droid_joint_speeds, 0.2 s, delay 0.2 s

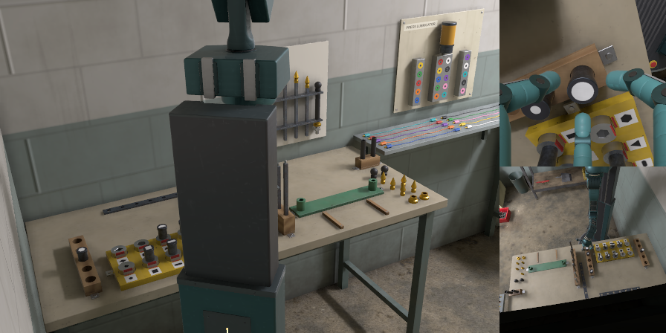R joints -27 -3 121 -24 -86 -145, 384 104 84, -1 0 -100, -97 23 1, 52, tips 0 -34 152, 30 18 152, -29 17 153. Torso joints 731. Base. Camera -1087 -334 990, 87 25 -42, 26 -96 -3

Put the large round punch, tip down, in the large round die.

[0.00, -0.02, -0.09, -0.01, 0.10, 0.05, 0.74, 0.000, 0.016, 0.000, -0.010, -0.006, 0.000, 0.014, -0.008, 0.000, 0.000, 0.000, 0.000, 0.00]
